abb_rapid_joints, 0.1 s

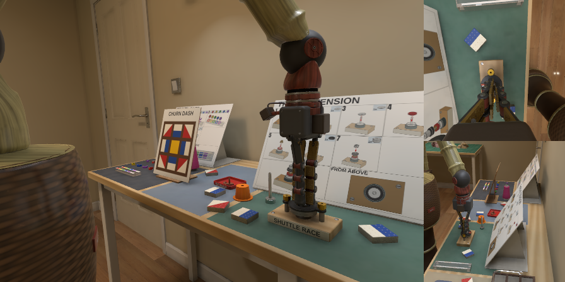R joints 13 24 36 84 0 36 53, 601 -129 68, -1 0 -100, -91 -41 1, 2. Torso joints 251. Base. Camera 271 -515 251, 34 93 -13, 93 -35 -5
MoveAbsJ [12.7,24.5,35.8,84.3,-0.3,35.7,53.1], vmax, fine, tool0;
g_MoveTo 1.7;
Set_torso [250.9];
Set_base [0.0,0.0,0.0];

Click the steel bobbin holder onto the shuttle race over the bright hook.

MoveAbsJ [12.7,24.5,35.7,84.2,-0.3,35.9,53.2], vmax, fine, tool0;
g_MoveTo 15.0;
Set_base [-0.2,0.0,0.0];
